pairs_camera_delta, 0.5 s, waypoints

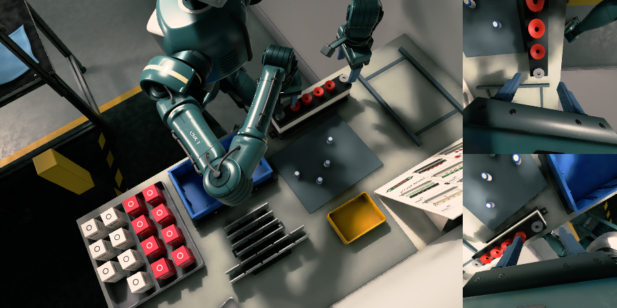R 132 -137 975, 12 37 92, -98 19 5, 72. L 330 -249 989, 13 36 92, -24 -89 38, 73. Base. Camera 1028, -13 -36 -92

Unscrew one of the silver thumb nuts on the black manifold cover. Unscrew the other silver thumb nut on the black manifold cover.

R: position x=-1 y=+5 z=+12 rotation rx=+0.3 ry=+0.7 rz=+1.6 grip=-31 | L: position x=+1 y=+6 z=+11 rotation rx=+5.4 ry=+15.6 rz=+39.5 grip=-32 | base forward=+0 left=+0 turn_left=+0.0
